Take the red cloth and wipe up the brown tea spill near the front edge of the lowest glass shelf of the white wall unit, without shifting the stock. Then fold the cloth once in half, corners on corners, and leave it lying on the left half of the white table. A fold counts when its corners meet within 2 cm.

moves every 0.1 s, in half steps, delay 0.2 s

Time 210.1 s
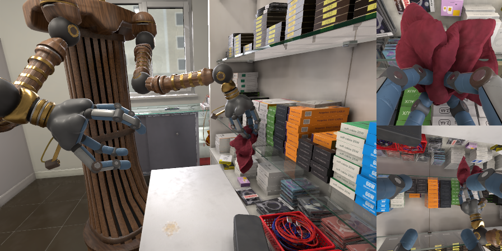C514 R457540373583547531506438578110t500435679i564500679m500564679r436500679e332526430 L563563459543590504429531564015t500517678i521500679m502483680r481502679e439507505

hold
hold
hold
hold
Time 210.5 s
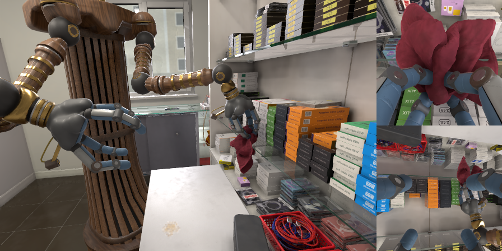C514 R457540373583547531506438578110t500435679i564500679m500564679r436500679e332526430 L562563459544590504430532564015t500517678i521500679m502483680r481502679e439507505

hold
hold
hold
hold
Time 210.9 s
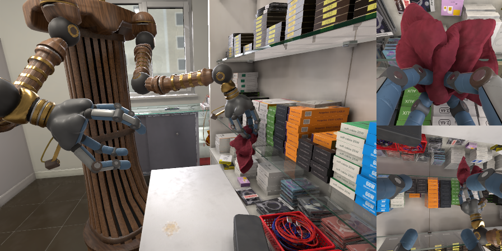C514 R457540373583547531506438578110t500435679i564500679m500564679r436500679e332526430 L562563459544590504430532564015t500517678i521500679m502483680r481502679e439507505

hold
hold
L501500504
L504500505501500497500
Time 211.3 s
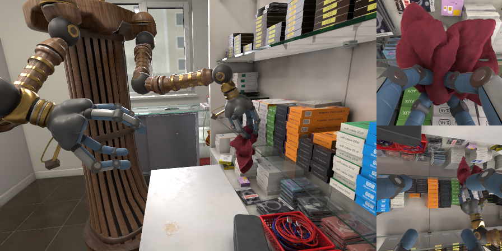C514 R457540373583547531506438578110t500435679i564500679m500564679r436500679e332526430 L562563459544590504430532564015t500517678i521500679m502483680r481502679e439507505

L506502506501500496500
L509502507500500494500
L512502509502500493500
L514500510501500491500
